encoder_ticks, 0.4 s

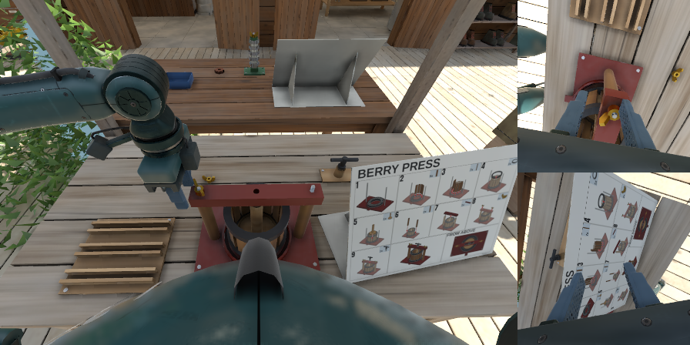R joints 142 104 -111 121 -91 102 74, 336 -460 343, 35 0 -94, -77 -57 -29, 52. L joints 92 45 -87 125 94 -93 -9, 353 143 245, 0 0 -100, 100 2 0, 43. Torso joints 414. Base. Head 0 49. Camera 107 0 580, 66 0 -75, 0 -100 0
3666,3234,785,3429,1010,3214,2887,52,3092,2563,1058,3472,3113,993,1946,43,414,0,0,2048,2048,2601

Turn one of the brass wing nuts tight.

3666,3233,785,3430,1011,3214,2888,52,3104,2505,1045,3425,3110,1001,2081,44,414,0,0,2048,2048,2600
